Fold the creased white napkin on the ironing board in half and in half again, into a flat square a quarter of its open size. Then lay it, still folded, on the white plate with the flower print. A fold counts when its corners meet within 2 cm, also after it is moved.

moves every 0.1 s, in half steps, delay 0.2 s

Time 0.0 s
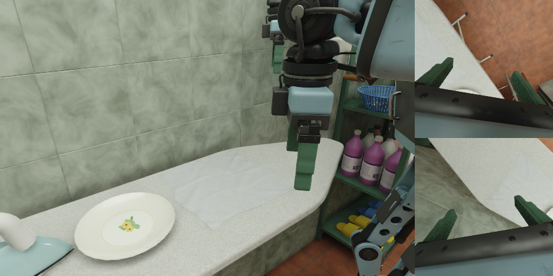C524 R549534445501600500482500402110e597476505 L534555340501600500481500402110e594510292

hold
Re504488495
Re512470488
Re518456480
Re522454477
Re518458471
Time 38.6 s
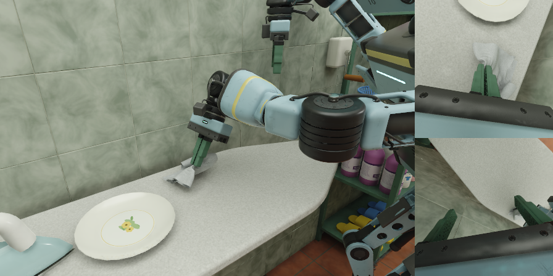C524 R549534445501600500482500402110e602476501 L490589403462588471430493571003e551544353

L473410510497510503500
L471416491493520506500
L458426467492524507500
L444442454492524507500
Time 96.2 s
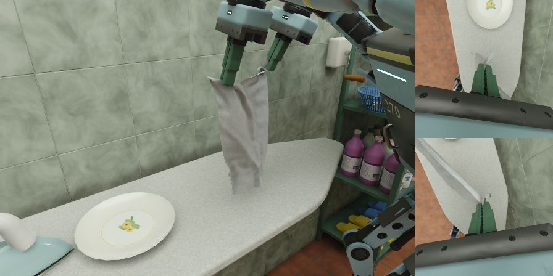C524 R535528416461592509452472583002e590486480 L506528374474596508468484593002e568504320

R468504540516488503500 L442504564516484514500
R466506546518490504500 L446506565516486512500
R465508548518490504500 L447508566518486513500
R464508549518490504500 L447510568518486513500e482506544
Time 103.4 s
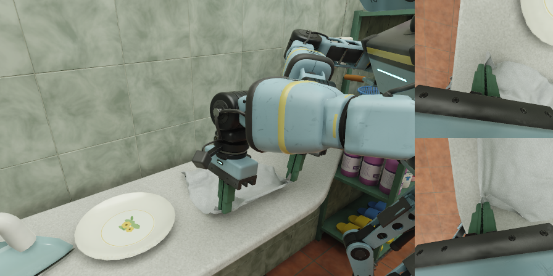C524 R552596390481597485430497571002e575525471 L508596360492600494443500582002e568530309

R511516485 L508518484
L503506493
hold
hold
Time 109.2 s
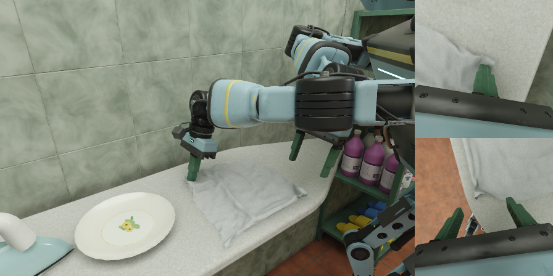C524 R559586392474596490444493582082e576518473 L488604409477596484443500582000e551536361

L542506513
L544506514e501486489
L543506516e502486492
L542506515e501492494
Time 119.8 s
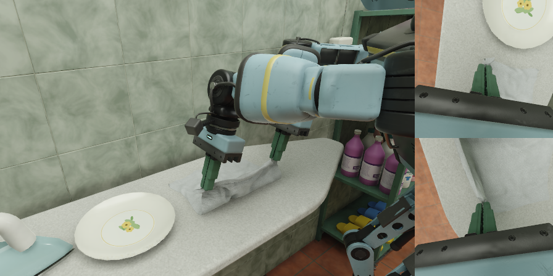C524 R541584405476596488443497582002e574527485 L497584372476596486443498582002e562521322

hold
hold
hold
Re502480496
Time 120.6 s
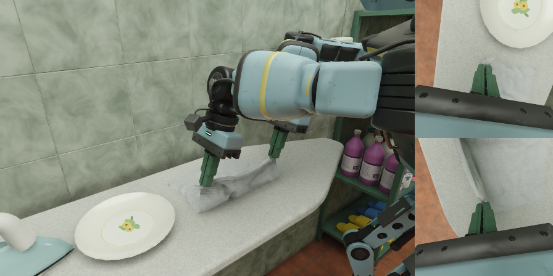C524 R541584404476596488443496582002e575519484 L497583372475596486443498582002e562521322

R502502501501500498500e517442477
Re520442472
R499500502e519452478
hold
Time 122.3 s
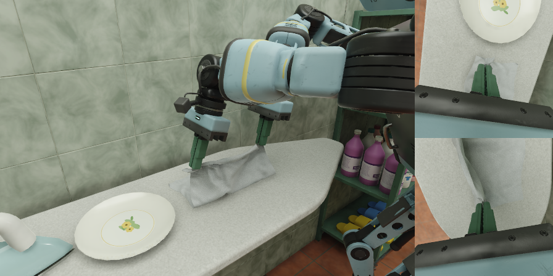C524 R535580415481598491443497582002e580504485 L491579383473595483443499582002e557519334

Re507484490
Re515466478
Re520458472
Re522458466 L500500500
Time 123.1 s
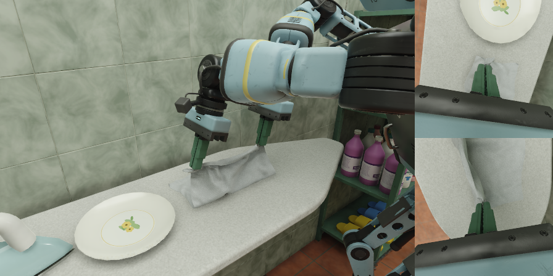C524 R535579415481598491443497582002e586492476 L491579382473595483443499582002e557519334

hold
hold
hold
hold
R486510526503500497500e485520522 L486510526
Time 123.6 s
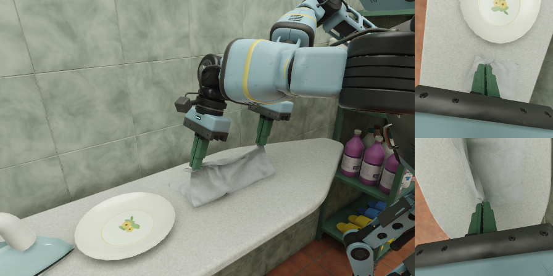C524 R535579415481598491443497582002e587492475 L491579382473595483443499582002e557519334

R470520550504500495500e476536542 L471522553497500501500
R463536560503500495500 L466536564495500502500
R467546557504500495500 L470544556496500505500
R474554547505500494500 L475552546497500505500
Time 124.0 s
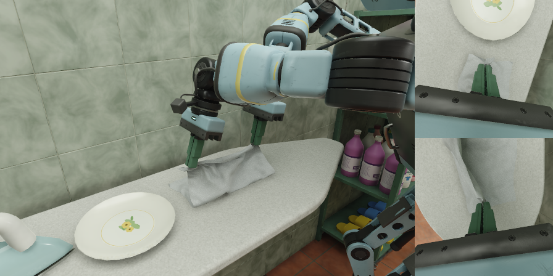C524 R530584424484598493443497582002e583498482 L486583391473594481443500582002e554522345

R479554536504500495500 L479554536498500504500
R487538523503500497500e487532509 L486538525
R496512509 L493512510499500502500
L500498500
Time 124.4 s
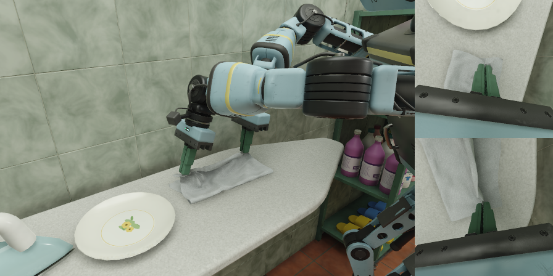C524 R525594432488599496443496582002e579506485 L481593399471593480443500582002e551529356

hold
hold
R492532512502500496500 L493532510497500501500
R491558520503502495500e483556514 L491558520
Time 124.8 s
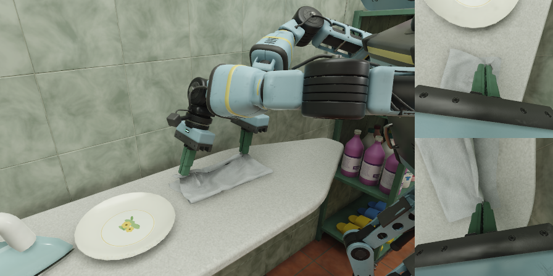C524 R525594432487599496443496582002e579506485 L482593399470593480443500582002e551529356

R495552515 L494552517
R497522507500500500510 L495520506499500502510
R498506504500498500509 L498502504
R497502507500500500510 L497502507500500500511
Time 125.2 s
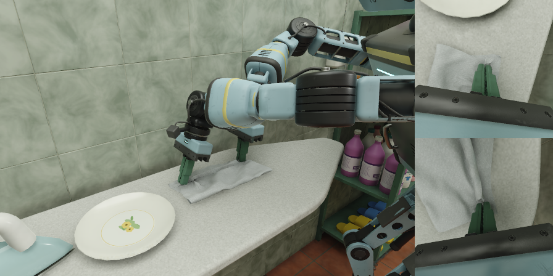C524 R524603435490599497443497582012e577514487 L480602402469593478443500582012e551534361

R492500512 L492502512
R490496513500500500514 L492498512500500500506
R491478511 L492476512
R493454510 L492452512e503470517
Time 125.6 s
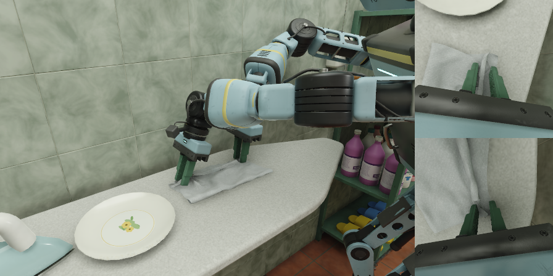C524 R522603437490599497443497582028e576515488 L479602404469593478443500582028e551535364

R501432498 L501432498e501456494
R511428485 L511426485
R510452483 L510452483
R504482491502500501503 L504482491500500500503
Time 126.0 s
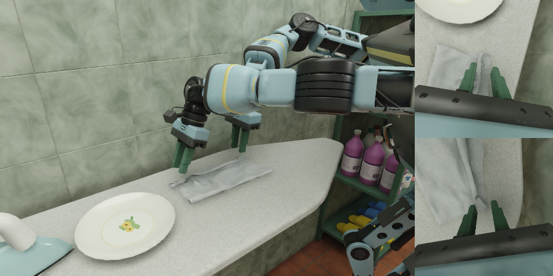C524 R522590437490599497443497582028e579508489 L479590404469593478443500582028e551528363

L500502500
hold
hold
hold
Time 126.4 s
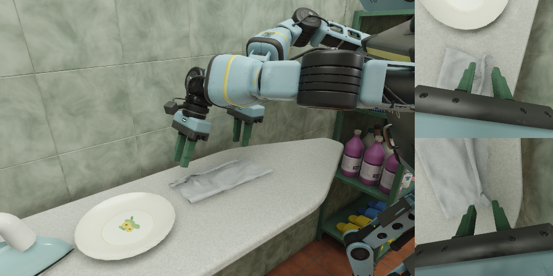C524 R523588436489599497443496582031e579507489 L479587403469593478443500582031e551526361

R511520494500500496484 L501518489503500499484
R520538490501500494469 L502538481503500499469
R525546485502500492500 L503550475503500499500
R523542484503500495500 L502546477503500499500
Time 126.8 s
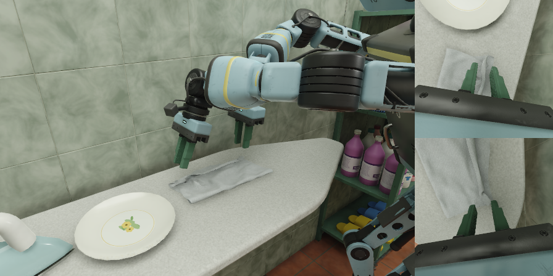C524 R525592434492600498443497582014e578509488 L480591401469593479443500582010e551528359

R515544491502500496500 L501544487
R505542498 L502542496
R500536500 L500536500
R500526500500500500510 L500526500500500500510
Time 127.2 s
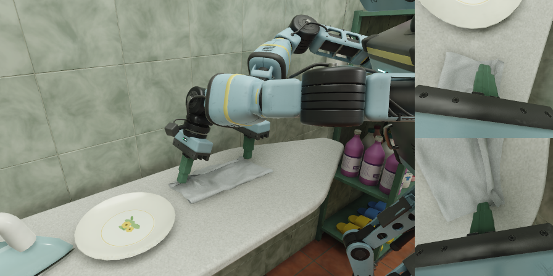C524 R529601432495600499443498582000e577514486 L480601398470593481443499582000e551533356

R498514504 L498514504
R497512507500500500515 L496506509500500500521
R495514511 L493506510e501500518
R496514509501500498511 L491508509501500498511e500502520
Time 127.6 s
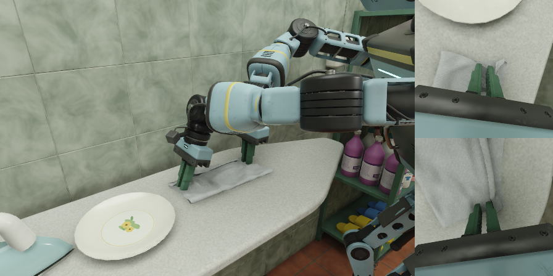C524 R528603433494600499443498582021e576515486 L480603399469593480443499582021e551535357

R492514512 L491508511
R496514509501500498511 L493508510500500500510
R492514512 L491508511
R496514509 L491508509
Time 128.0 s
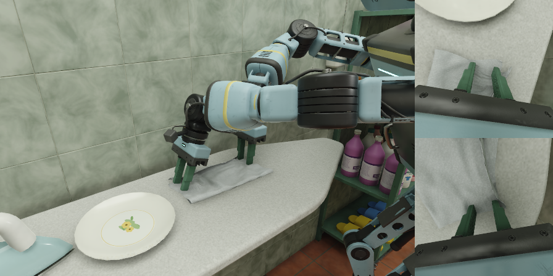C524 R526603436495600498444498583042e576516487 L478603401469593481443498582042e551535361

hold
hold
R496512509
hold
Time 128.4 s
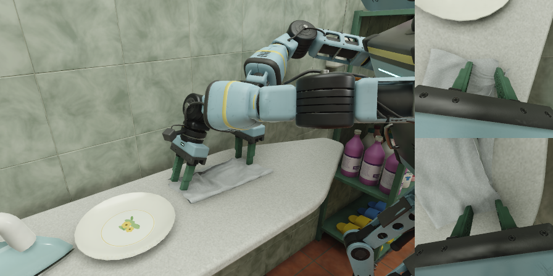C524 R526603436496600498444500583043e576517488 L478603402469593480443499582042e551536363

hold
hold
R497488507 L498484504
R496462505504500502517 L498456504503500499508
R501428489501500503500e512452492 L499426497
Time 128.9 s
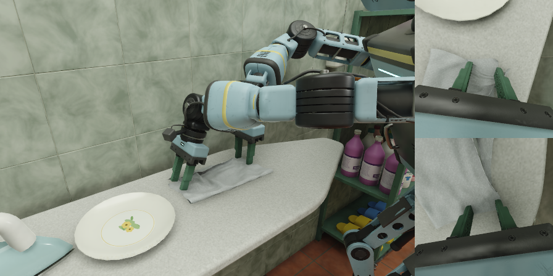C524 R526603436496600498444499583042e576516488 L478603402470593480443499582042e551535363

R509414476 L507418490500500500500
R507442479 L506444492
R503482493 L503482499
hold
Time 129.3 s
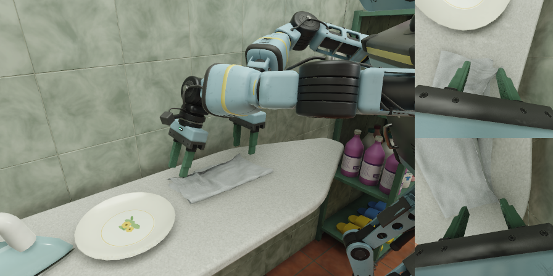C524 R527588433495600499444498582060e579507487 L478588401469593481443498582050e551528360

hold
hold
hold
hold
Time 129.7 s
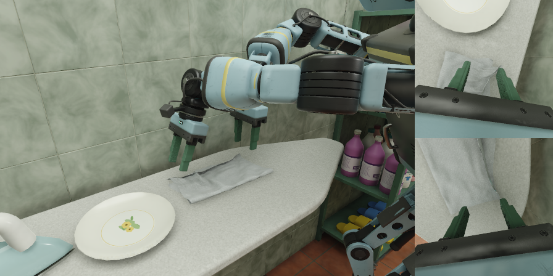C524 R527588433495600499444498582060e579507487 L478588401470593481443499582050e551527360

hold
hold
L518502471503500495470
L534504441508500488460e505484423
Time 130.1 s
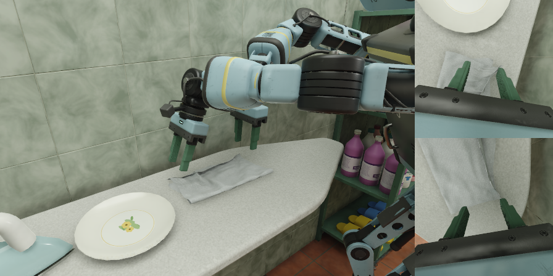C524 R527588433495600499444498582060e579507487 L478588401470593481443499582050e551527360

L541504424509500484460e510488408
L542504429508500484471e514494416
L534502445506500487500
L522500462504500491500
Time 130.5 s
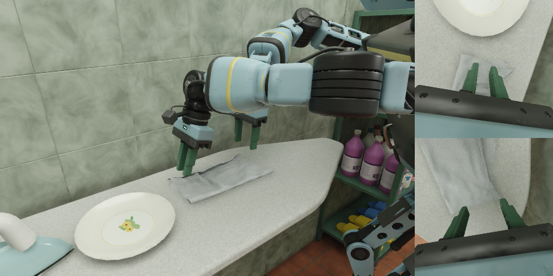C524 R527588433495600499444498583060e579507487 L485589389478596485443499582007e553525342

L514502480
hold
hold
hold
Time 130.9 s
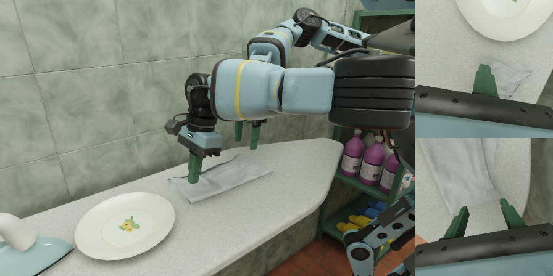C524 R527588433495600499443498582060e579507487 L490589382483598488443500582000e555525336

R511514485500500500470 L496512509
R523526469497500501460 L493524519
R527534462497500503460 L492530523
R526532463497500503465 L492528523
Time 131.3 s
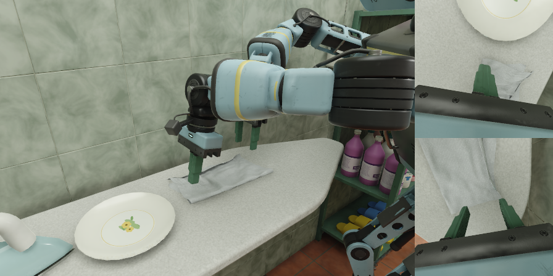C524 R528590431495600498444498582043e579508485 L489590384483598488443500582000e554527339

R528532462497500501500 L494528523
R528532464497500501500 L494528522
R515532478497500501500 L496530514
R506534492 L498534504
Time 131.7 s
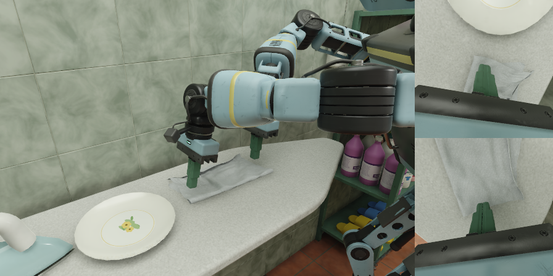C524 R534597423493600496444499583000e578509481 L487596389483598488443500582000e553530344

R500530500 L498532499
R500522500 L501526498
R502512496e495516502 L505514494
R503510495e495518506 L509506486
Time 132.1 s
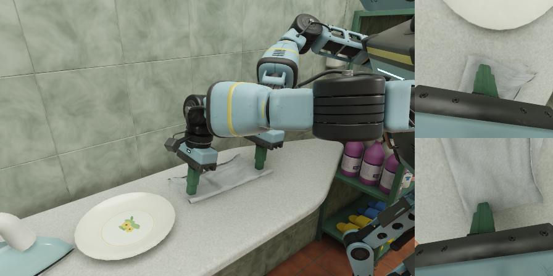C524 R536603421493600495444500583000e577512480 L487603390483598488443500582000e552534345

R504510491 L509504480
R505510489 L511504476e505492476
R508510488 L511504476e503492479
R507510490 L510504478
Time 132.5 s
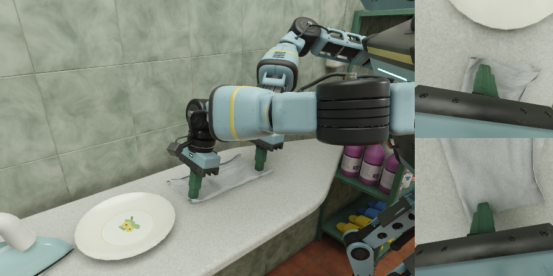C524 R536603421493600496444499583000e577514480 L489604387483598488443500582000e553533341

hold
hold
hold
R504486495 L500480496
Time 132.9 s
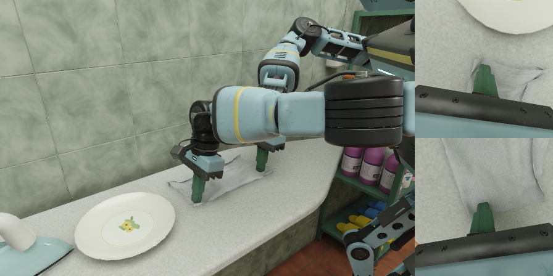C524 R536603420492600496444499583000e577514480 L491604384483598488443500582000e554532338

R506462496498500499511 L499460497501498498510
R518450499497500505500 L494460504505484498509
R536454503497498512520 L493478510508470497515
R543460502497498516500 L491490511511466496500
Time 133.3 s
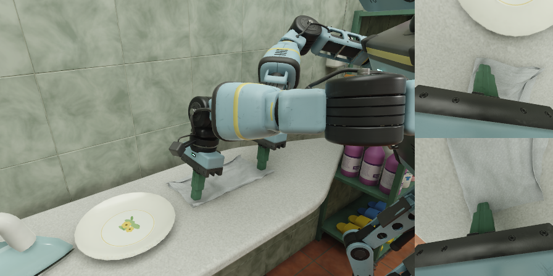C524 R537598419492600495444500583009e578509482 L490599384484598489442500581000e554530338

R543460502497500516511 L489492510511464496523
R546462501498500514500 L489490510512464497500e497498516
R546460501498498514507 L490490513512464497507e496496518
R546460501498498514500e529452513 L489488510511464496500
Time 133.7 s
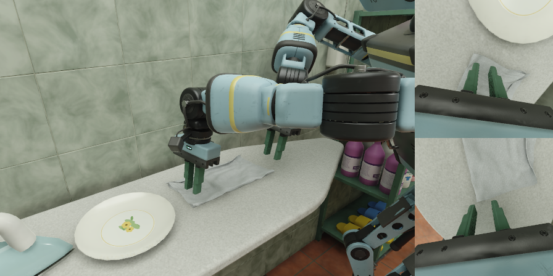C524 R546590419481598493443495582033e584495485 L488596386489599492423496563023e553531341

R546462501498498514500e519474526 L489492510511464496508
R543460502498500514500e510488535 L486490511511464496500
R543462502498500514500e511488529 L488492512511464496507
R534468503499500513500e510490522 L488488512512464497500
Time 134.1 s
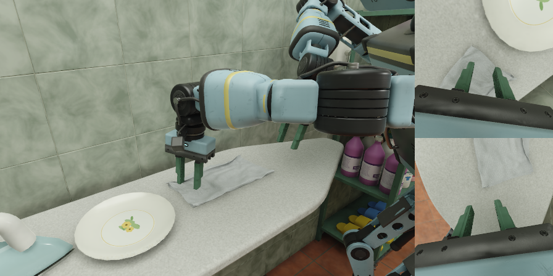C524 R556581420470595491443490582040e589488490 L486594388493600498408494540038e552531346

R526478501498498508500e502500519 L489492510512464497508
R513488500e499504513 L487490509511464496500
R502496501499500502500e499502506 L485490513511464496505
R500502500 L488492512511466496500
